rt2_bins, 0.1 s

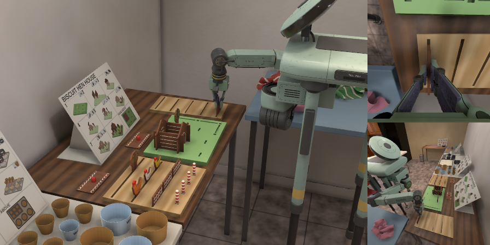R 525 -271 54, 1 -17 -98, 100 4 0, 6. Base. Camera 57 1610 926, 29 -85 -45, -95 -33 1

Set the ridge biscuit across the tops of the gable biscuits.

0 131 139 138 128 128 126 239 128 128 128
